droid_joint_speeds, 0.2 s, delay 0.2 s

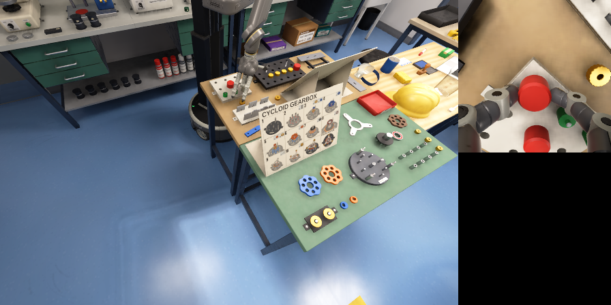R joints 14 51 -28 118 50 30 -17, 414 -284 871, 0 0 -100, 22 -98 0, 37, tips 0 -31 176, 30 118 163, 0 29 178, -30 117 163. Torso joints 891. Base. Camera 852 -1098 1588, -29 45 -84, 81 59 4

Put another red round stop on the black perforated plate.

[-0.33, -0.14, -0.25, 0.05, -0.19, 0.27, 0.41, 0.85, 0.000, 0.000, 0.000, 0.000, -0.025, 0.013, 0.000, 0.000, 0.000, 0.000, -0.025, 0.014, 0.000, 0.000, 0.000, 0.00]
